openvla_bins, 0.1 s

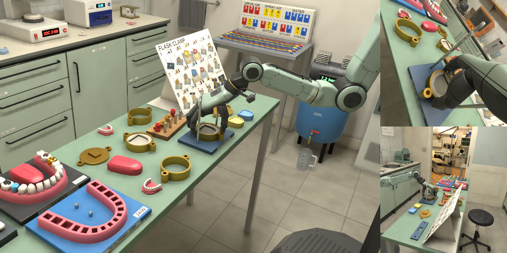R 65 7 1237, -7 82 56, -100 -2 -8, 86, tips 20 5 149, 31 110 150, 8 110 150, -14 51 67. Base. Camera 1489, 6 -88 -48

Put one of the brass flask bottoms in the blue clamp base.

128 128 128 128 128 128 159 127 113 130 129 135 128 128 135 129 128 128 128 128 128 128
